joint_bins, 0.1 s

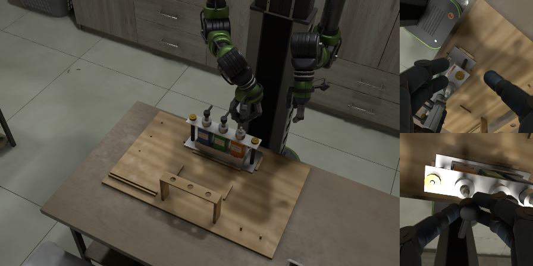R joints -34 10 104 34 -100 118, 423 74 240, 2 -8 -100, 29 -95 8, 13, tips 0 -14 144, 12 15 146, -12 16 146. L joints -2 -5 137 -17 -104 -155, 399 233 323, -12 -8 -99, 84 52 -14, 40, tips 0 29 146, 12 -28 147, -12 -28 147. Torso joints 786. Base. Camera 1437 426 1298, -61 -31 -73, -47 88 1

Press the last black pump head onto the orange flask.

128 128 128 128 128 128 0 128 128 128 128 128 128 128 128 128 128 128 128 128 128 128 81 128 128 128 128 128 128 128 128 128 128 128 128 128
